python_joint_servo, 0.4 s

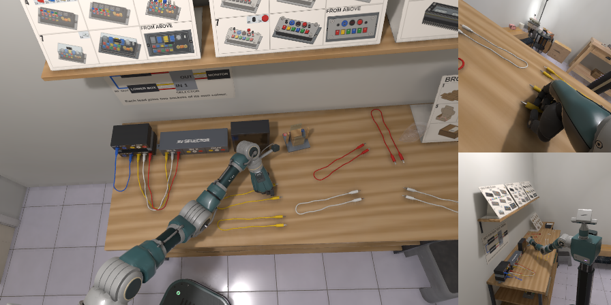R joints -12 47 109 46 -41 -107 125, -177 -699 -1, -19 -13 -97, -63 78 2, 0, tips 18 36 105, 19 56 107, 6 43 72, -10 40 63, -21 39 57. Torso joints 744. Base. Camera -307 -300 1276, 25 -34 -91, -90 -42 -10
arm.servo_j([-0.210, 0.826, 1.904, 0.800, -0.711, -1.860, 2.183])
arm.gripper.move(0.000)
arm.move_thumb(0.018, 0.036, 0.105)
arm.move_index(0.019, 0.056, 0.107)
arm.move_middle(0.006, 0.043, 0.072)
arm.move_ring(-0.010, 0.040, 0.063)
arm.move_little(-0.021, 0.039, 0.057)
torso.move(0.744)
base.move(0.000, 0.000, 0.000)

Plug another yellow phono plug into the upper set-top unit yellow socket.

arm.servo_j([-0.087, 0.714, 1.825, 1.175, -0.791, -1.986, 1.967])
arm.move_thumb(0.018, 0.043, 0.102)
arm.move_index(0.020, 0.048, 0.103)
arm.move_middle(0.006, 0.043, 0.067)
arm.move_ring(-0.010, 0.040, 0.060)
arm.move_little(-0.021, 0.039, 0.054)
